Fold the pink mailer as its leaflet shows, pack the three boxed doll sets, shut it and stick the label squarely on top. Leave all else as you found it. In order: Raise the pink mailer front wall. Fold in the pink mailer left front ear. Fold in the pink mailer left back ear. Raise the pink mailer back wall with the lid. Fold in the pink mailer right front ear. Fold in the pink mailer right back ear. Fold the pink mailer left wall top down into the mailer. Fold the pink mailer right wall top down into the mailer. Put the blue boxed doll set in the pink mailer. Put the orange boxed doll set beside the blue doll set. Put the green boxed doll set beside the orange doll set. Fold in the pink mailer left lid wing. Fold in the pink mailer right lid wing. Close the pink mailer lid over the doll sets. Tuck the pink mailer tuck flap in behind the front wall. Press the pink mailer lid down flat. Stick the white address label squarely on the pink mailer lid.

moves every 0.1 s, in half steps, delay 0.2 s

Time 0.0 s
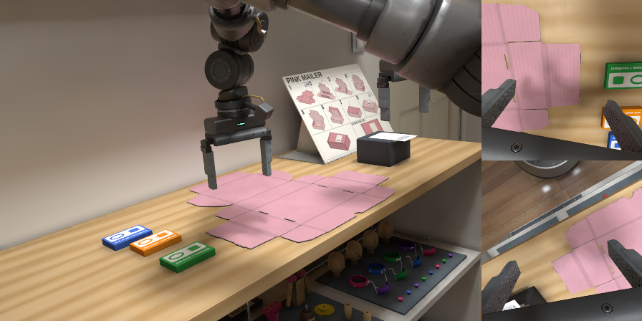C515 R589550505500600500411500454110e646446497 L494567464500600500411500454110e493471408

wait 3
R500502500e495494504 Le496494503
Re491490509 L500502500e495490506
Re487486511 Le494488508
Re487486511 Le493488510
Re485484512 Le493484510
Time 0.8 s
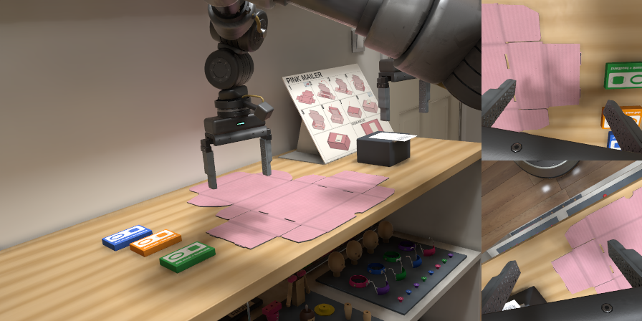C515 R589550505500600500411500454110e645444499 L494567464500600500411500454110e492469409

Re484482514 Le492482512
Re482480513 Le492480512
Re481482515 Le492482512
Re481482515 Le492480512
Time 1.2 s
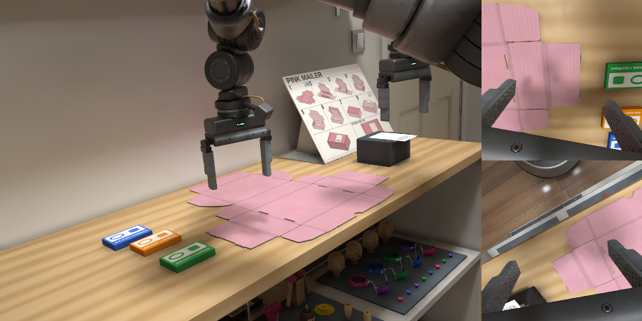C515 R589550505500600500411500454110e642441501 L494567464500600500411500454110e491466411

Re481482515 Le493480514
Re482482513 Le493480514
Re482482513 Le494482512
Re482484513 Le494482512
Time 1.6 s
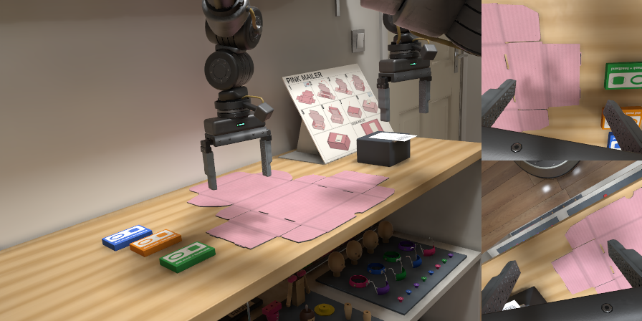C515 R589550505500600500411500454110e638437504 L494567464500600500411500454110e489462414

Re483484511 Le495482513
Re486488511 Le496484512
R500498500e487490507 L503498499e497486510
Re490492506 Le497490505
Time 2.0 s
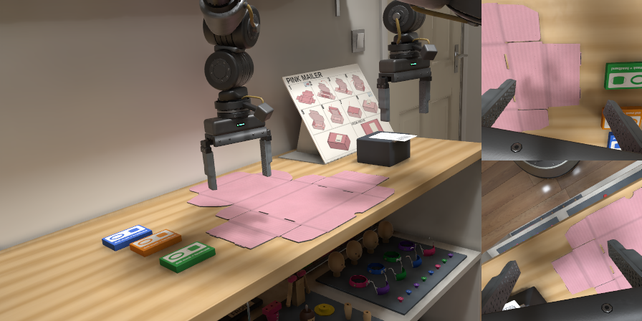C515 R589550505500600500411500454110e635435506 L494567464500600500411500454110e488459416

Re494492503 Le497492505
L500498500
hold
hold
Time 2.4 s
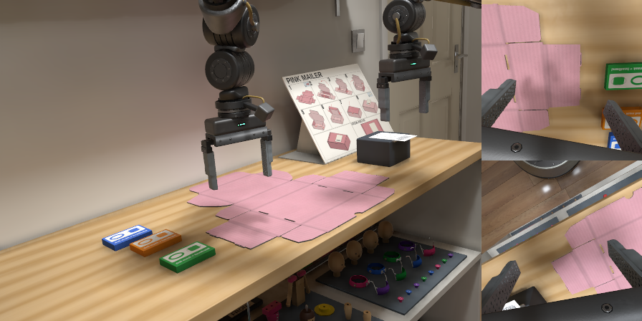C515 R589550505500600500411500454110e633433507 L494567464500600500411500454110e488457417

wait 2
L500498500
L496496498500502500500
L492492494500504500500
L486488488503508499500
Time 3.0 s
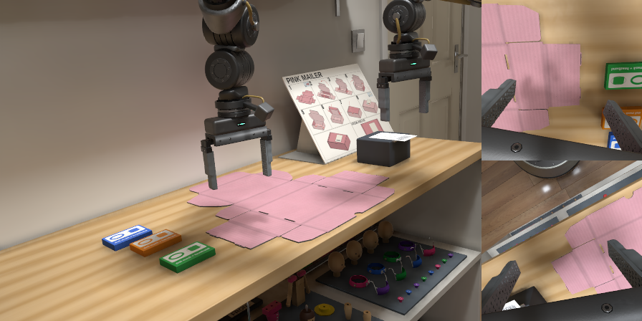C515 R589550505500600500411500454110e633433507 L494567464500600500411500454110e488457417

L482482482504510497500e495484470
L478480477504514497500e492484462
L475476474504516497500e494480459
L474476468506520497500e493482447
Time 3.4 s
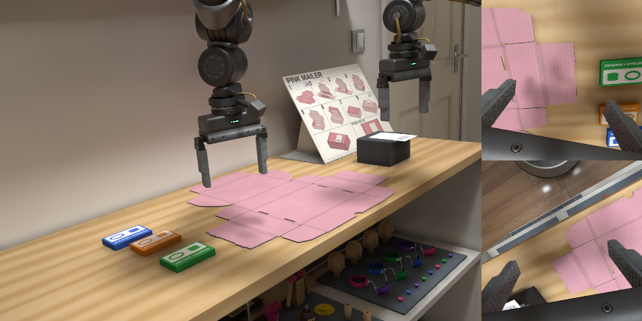C515 R589550505500600500411500454110e633433507 L490564461502600502408502460110e487455412

L474472464507524495500e494482438
L474472459510526494500e494484429
L477472457512530495500e496488426
L481476454514532494500e497492419
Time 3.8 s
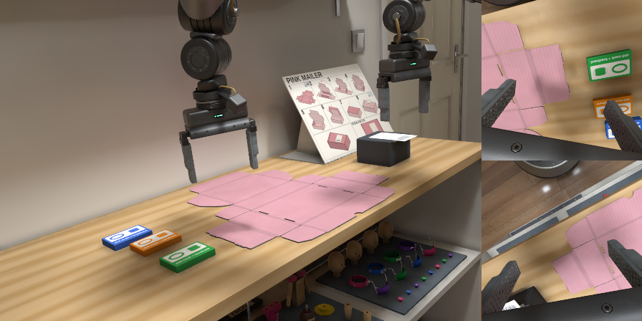C515 R589550506500600500411500454110e633433507 L485559455505600506403507475110e486451400

L485478454517536493500e497500413
L491480457520540492500e499506414
L497484458522544493500e501514411
L502490461525546495500e503522411
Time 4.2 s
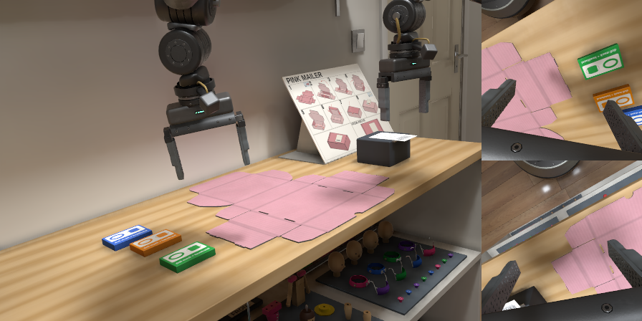C515 R589550505500600500411500454110e633433507 L482554446512598516401513499110e485451384

L505498464529548497500e504530414
L506504467531552500500e505536420
L507510472533554506500
L509516478533556510500
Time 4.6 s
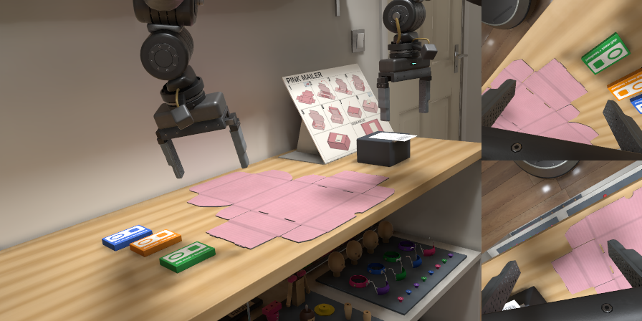C515 R589550505500600500411500454110e633433507 L483553439522593528406512533110e486456367

L514522485534556513500e508552441
L519526494535558516500e506560454
L527530505536562517500e503568459
L533532515539564520500e503570472
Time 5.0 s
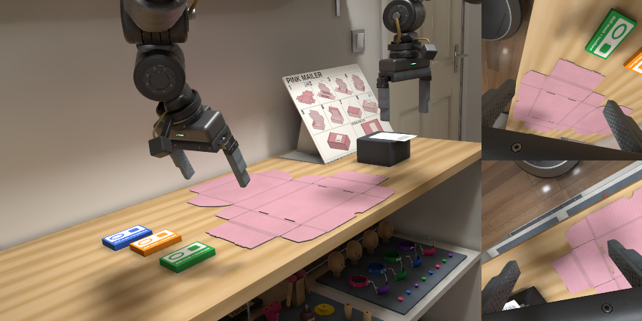C515 R589550505500600500411500454110e633433507 L485557435528587540425493566110e488467355

L542536524541566521500e500572482
L549532536543566522500e497572496
L554528548544568525500e495574509
L561524556547570527500e494570520
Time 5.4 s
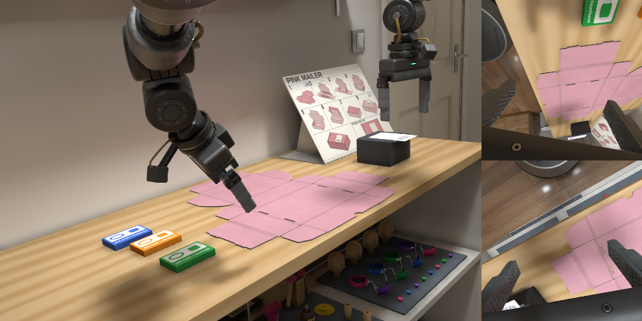C515 R589550505500600500411500454110e633433507 L493564440536579549462464585110e488481352

R502500501 L566518563550572530500e493566530
L571514568550572530500e491560543
L572508571551572533500e490548549
L572504573552572534500e488544563
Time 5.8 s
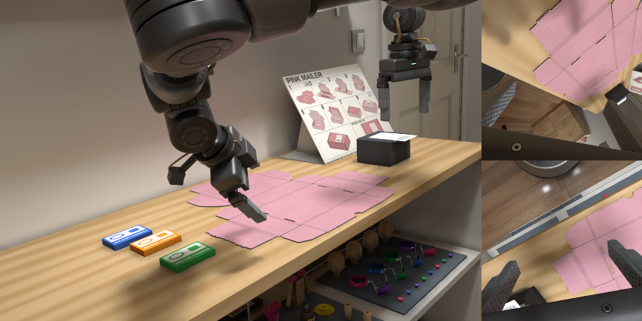C515 R589550505500600500411500454110e633433507 L505568451546571554512435575110e487494357

L572498571551572536500e489536564
L569492567550570535500e489526569
L569488563551570536500e489518573
L565486558550566535500e490506571
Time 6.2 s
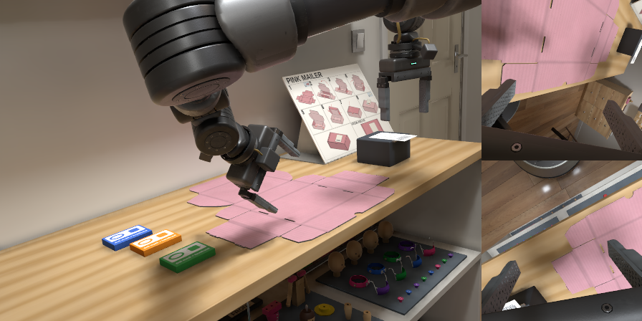C515 R589550505500600500411500454110e633433507 L519568465556564552556424533110e484501370

L560484554550564535500e491500574
L554484548545562535500e493492571
L548482543545560535500e494486569
L543484538542556533500e495478567
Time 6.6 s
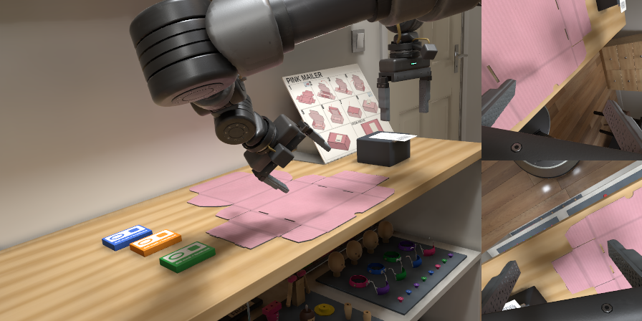C515 R589550505500600500411500454110e633433507 L530565476563562546576438481110e483502384

L535484532539552529500e497476559
L531484527535548529500e498470557
L525486522533546528500e499472549
L521488520528542524500e501474546
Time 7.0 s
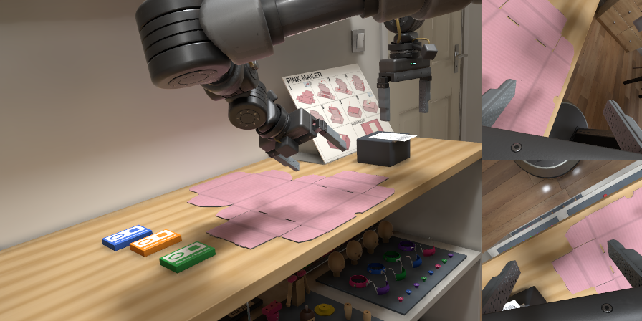C515 R589550505500600500411500454110e633433507 L537562483565564540572464440110e482497395

L516488517525538522500e502476539
L511490514521532520500e502474530
L508490511519526516500e501474530
L507492508515522514500e502478523
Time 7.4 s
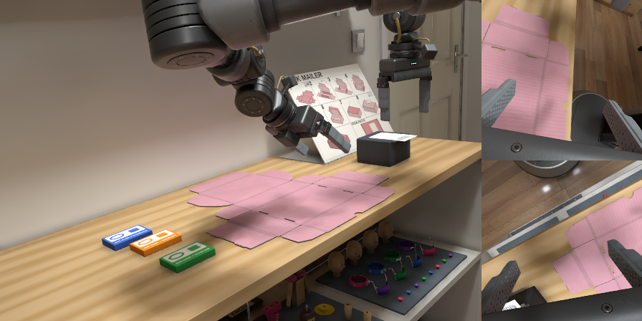C515 R589550505500600500411500454110e633433507 L541560486565568534557487419110e482492403

L506494505512518511500e502482519
L504496505507512508500
L501498503504506505500
hold
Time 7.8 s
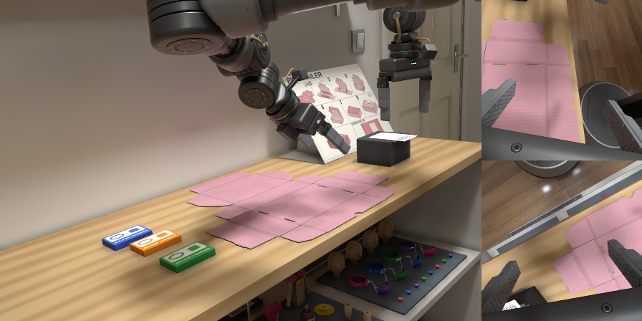C515 R589550505500600500411500454110e633433507 L542559488563570532547499412110e482488407

hold
hold
R510502498500516500500e516512522
R521506499500532500500e530526542
R528508499500542500500e534534551
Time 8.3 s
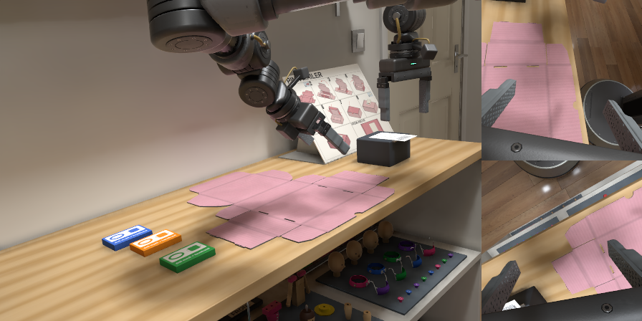C515 R589550505500600500411500454110e633433508 L542559488563571532546500411110e482488407

R529508501500542500500
R528508499500542500500e528524537
R527508496500542500500e527524534
R527508496500544500500
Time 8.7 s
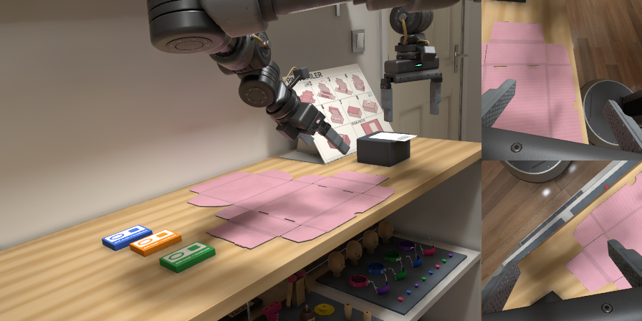C515 R594552505500600500402500480110e640439517 L542559488563571532546500411110e482488407

R528506499500542500500
R528508499500542500500
R528508499500542500500
R526508498500542500500
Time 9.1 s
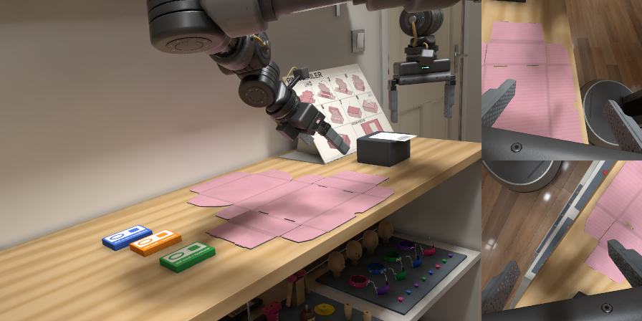C515 R600553505500600500400500509110e644442521 L542559488563571532546500411110e482488407

R528506499500542500500
R528508499500542500500
R528508499500544500500
R525508499500542500500
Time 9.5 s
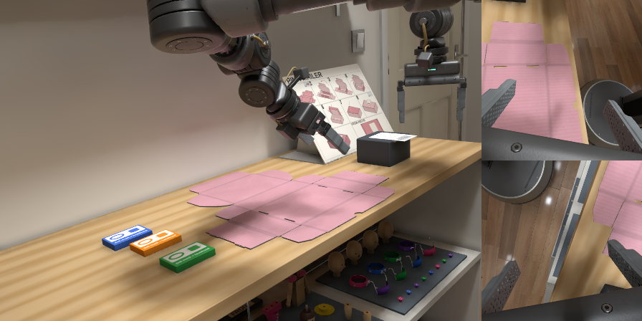C515 R605554505500600500407500536110e648444525 L542559488563571532546500411110e482488407

R526506498500542500500
R528508499500542500500e515504510
R528508499500542500500
R528508499500542500500
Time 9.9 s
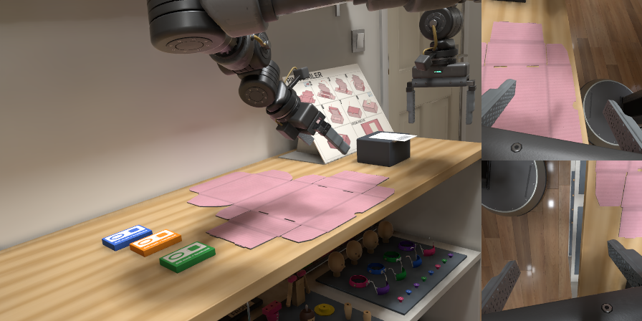C515 R610556504500600500421500561110e651445527 L542559488563571532546500411110e482488407

R528508499500542500500
R528508499500542500500
R525506499500540500500
R517504498500528500500
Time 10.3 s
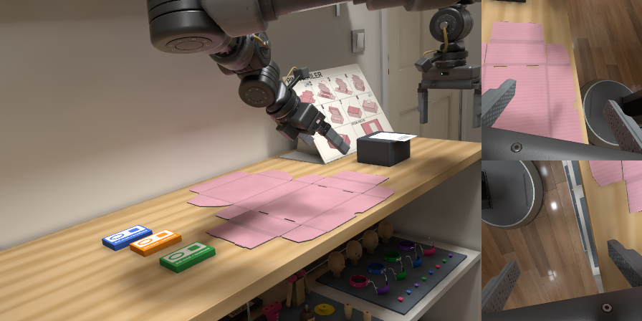C515 R615558504500600500441500581110e654447529 L542559488563571532546500411110e482488407

R507502499
hold
hold
B496500500
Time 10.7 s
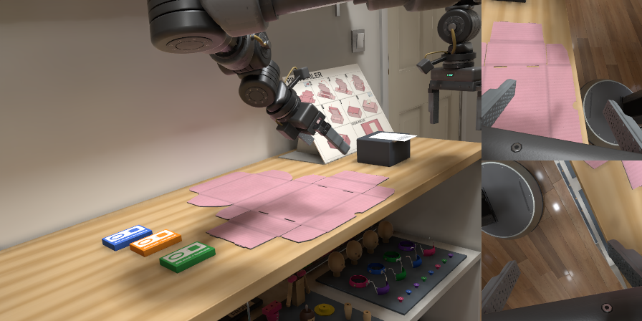C515 R618558504499600500455499589110e656447530 L542559488563571532546500411110e482488407

B484500500
B468500500
B453500500
B446500500
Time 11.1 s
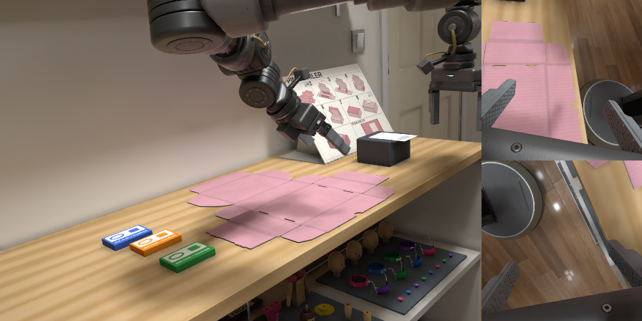C515 R619559502500600500455500589110e658447525 L543560486563571532546499411110e485488402

B447500499
B456500499
B471500499
B487500501
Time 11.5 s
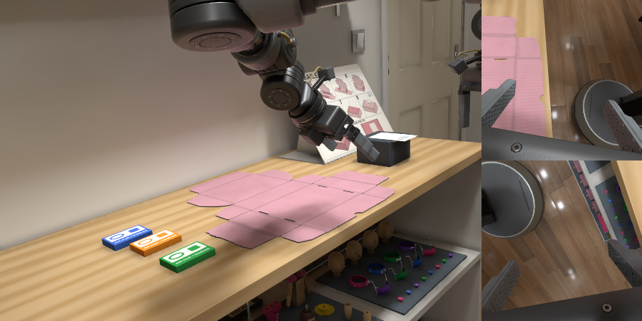C515 R630558481499600501455499589110e668447506 L554558464563571533546501411110e495488384

B498500509
B502500524
R498500499 L498500499 B501500541
L497498492 B500500555
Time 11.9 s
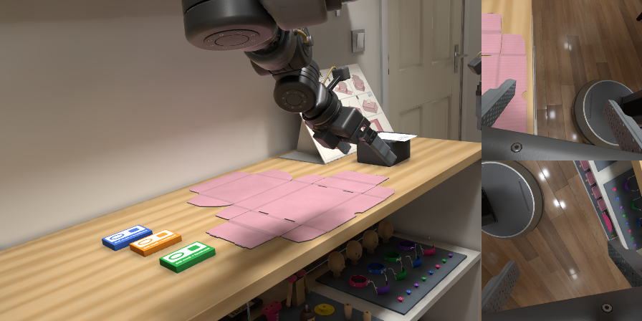C515 R630559477499600500454500589110e666447504 L555559460562571533547500412110e496488377

B499500565
R497498496 B500500573
L500500500 B500500576
B500500574
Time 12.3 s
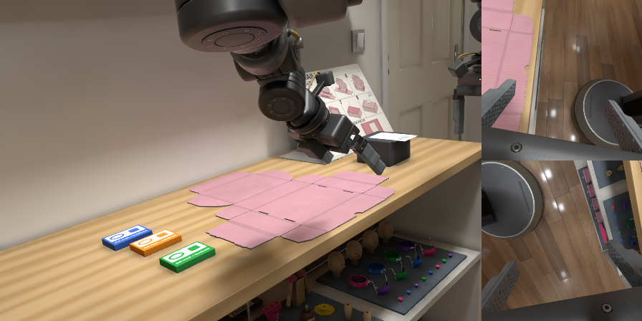C515 R614558471499600500440499580110e643447504 L542559442556571543561500420110e499488348

B500500570
B500500562
B500500549
B500500534
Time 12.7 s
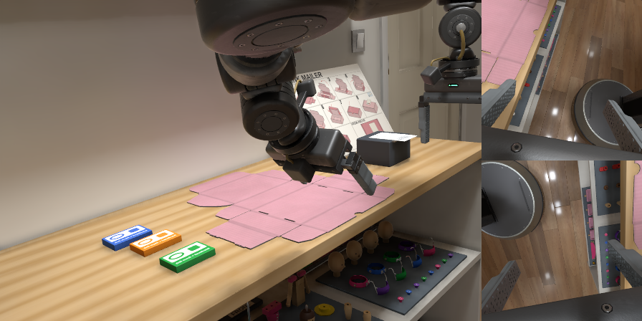C515 R595558461500600500425500566110e618447499 L531559417546571554576500435110e507488317

L503500506 B500500518
R504502505 B505500502
R504500505 B517500487
B532499475
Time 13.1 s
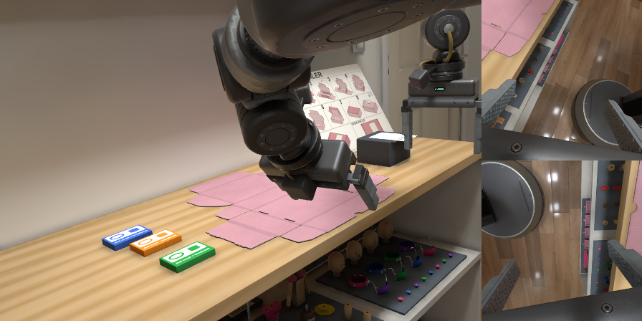C515 R588558455500600500419500559110e610447497 L528559407541571558581500442110e511488309

L494504508 B546499465
L493506510498502499500 B556498458
B559498457
R501502503 B556498458
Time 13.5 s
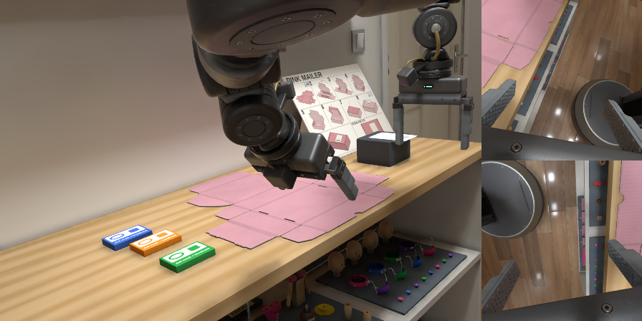C515 R584558469499600501424499565110e608447511 L520558425545571554577500436110e492488332

R508498497500500500500 B548498465
B534499475
B517500488
R501496494
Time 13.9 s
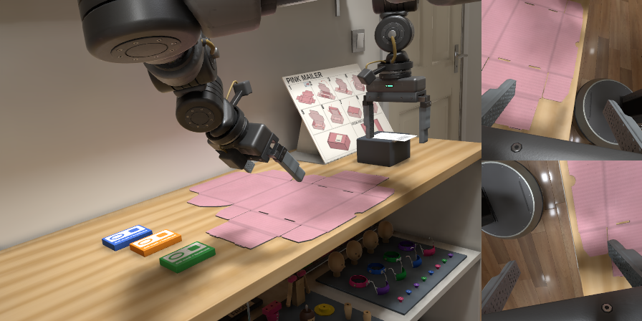C515 R577559491500600500432500573110e607447528 L508559455552571548568499427110e473488363

hold
hold
hold
hold
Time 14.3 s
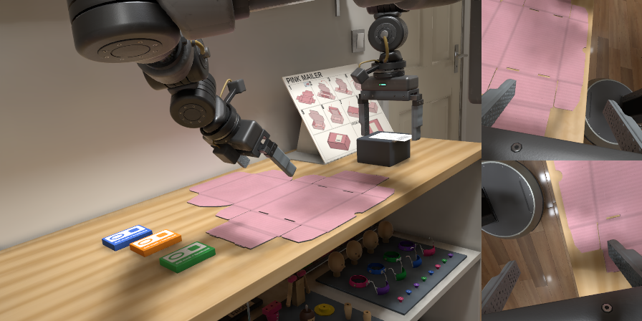C515 R577558492500600500433500574110e606447528 L508559456552571548567500426110e472488364

hold
hold
hold
R496514495504500502489 L511520531499506502460
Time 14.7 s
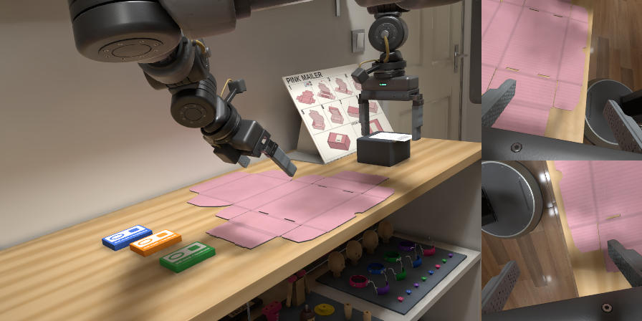C515 R577559493500600500433500574110e606447528 L508559457552571547567500426110e472488364

R487528495504500505500 L521544565498512504460
R481540497506500505500 L527560588498518504460
R480540499505500507500 L526560590497518505460
R483538494506500505500 L528558586497518505460
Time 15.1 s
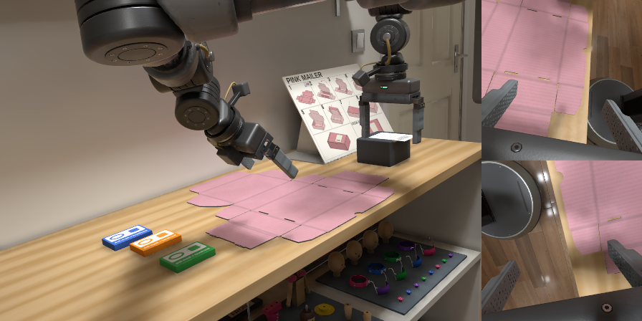C515 R575562492498600502433497574102e603451527 L510564464554572544563500423091e472492377

R482534491508500506500 L528556582497516505460
R482536491508498506500e473542491 L528558582497516505460
R481538493507498508500e480554499 L527558584497516505460
R482538495505500507500e483552498 L525556583498516504500
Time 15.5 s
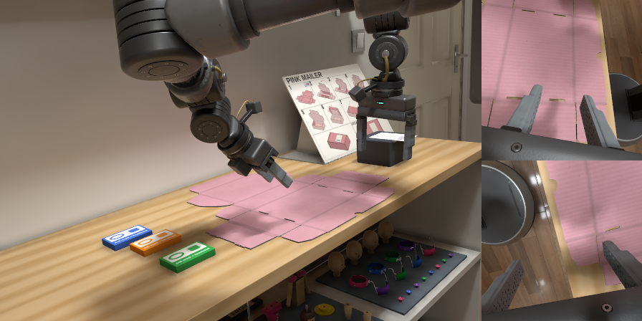C515 R572569491494600507433491573099e597458525 L515575481557574536553500415034e478497401

R482538495506500505500 L524556575498514504500
R483536494506500505500 L520550557500510504500
R482536491508500506500 L513544540500508504500
R482536491508500506500 L504540518
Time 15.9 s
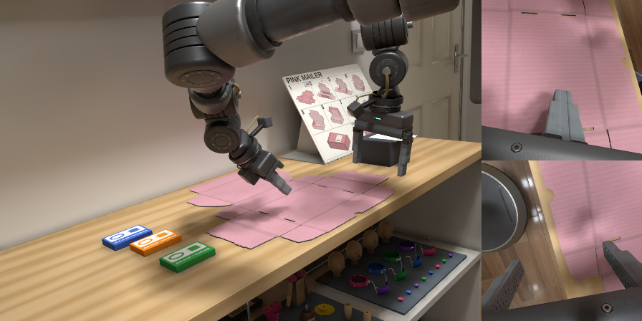C515 R568577490490599511433486573099e593467523 L520587497559576528544499410000e489503421

R482536491506500505500 L503536508
R488524496 L498524499
R495510497501500503500
hold
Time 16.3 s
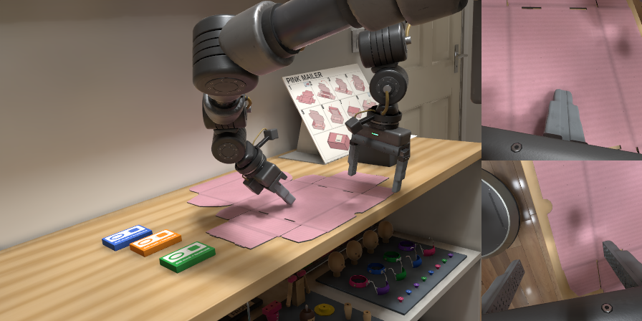C515 R565584488487598515433480572099e589473520 L521594500559576527542500409000e494506427

hold
hold
L507506490
L515506483
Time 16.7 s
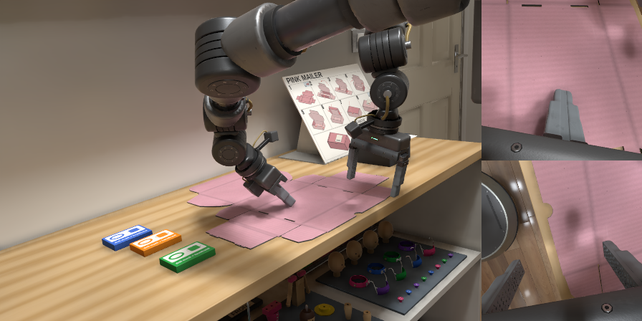C515 R565584488486598515434479572099e589474520 L521594500558576527542501409000e494506426

L522506475
L524506472
L524506472
L525506473
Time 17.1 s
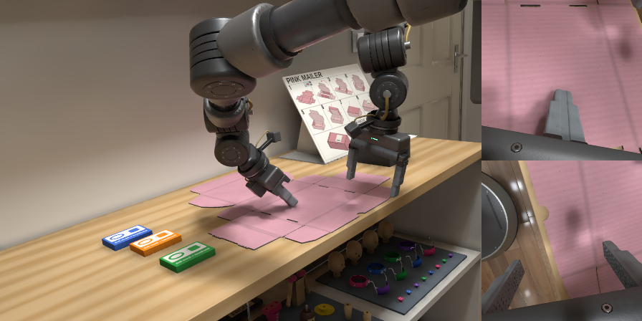C515 R564584488486598515434479572099e589474520 L523594498558577528542501409000e491506423

L524506474
L522506475
L516506481
hold
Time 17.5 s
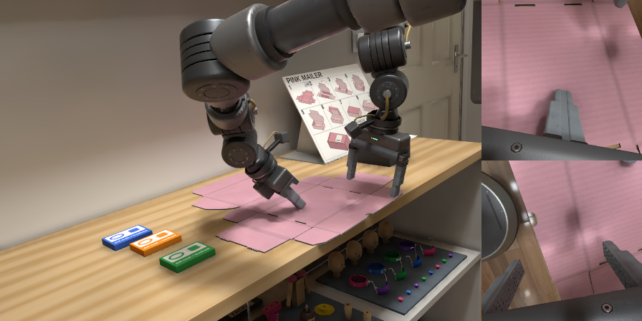C515 R564584488486598515434479572099e589474520 L527594494558577528542501409000e488507419

hold
hold
R501528512500494500500e512542520 L503510495
R501554521500490500500e529578535 L503512495e503504499
